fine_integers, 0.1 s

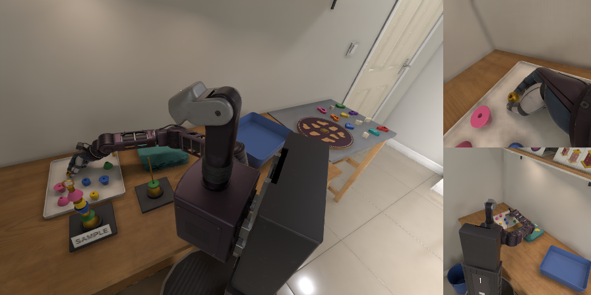R 657 30 27, 10 76 -65, 95 -27 -17, 11, tips 13 23 104, 13 54 105, 6 38 53, -9 36 48, -18 35 43. Base. Camera -62 280 656, 28 -72 -63, -90 -43 10
65660,3036,2711,-19639,-13682,-7479,1083,1274,2255,10449,1258,5427,10530,578,3770,5334,-892,3565,4781,-1834,3516,4346,0,0,0

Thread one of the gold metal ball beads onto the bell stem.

65565,3083,2347,-19642,-13689,-7472,0,1358,3126,10253,1365,4592,10317,574,3726,5362,-906,3577,4753,-1803,3521,4354,-9,-1,-1
